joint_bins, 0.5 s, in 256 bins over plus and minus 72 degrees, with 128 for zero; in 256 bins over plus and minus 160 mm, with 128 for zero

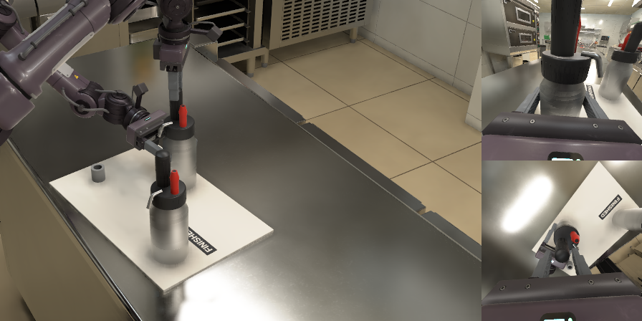R joints 123 6 -130 72 -66 42 20, 577 -68 1124, 0 0 -100, -72 -69 0, 39. L joints 73 23 -123 68 32 30 -96, 573 -84 976, 17 -97 -14, -98 -18 0, 76. Torso joints 811. Base. Camera -250 -1201 1890, 56 61 -56, 76 -65 4

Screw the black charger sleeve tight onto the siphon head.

129 127 126 128 130 130 24 91 128 128 128 128 128 128 128 155 128 128 128 128
